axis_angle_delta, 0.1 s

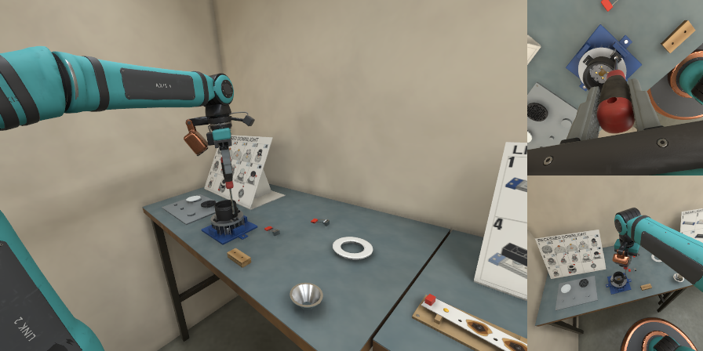R 477 193 223, 2 -1 -100, -45 -89 0, 31. Camera 176 -485 399, 51 81 -28, 83 -55 -11

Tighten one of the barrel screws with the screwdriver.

position: -0.1 -0.2 -0.3; rotation: 0.01 0.00 -1.00 25.1; gripper: 2.2
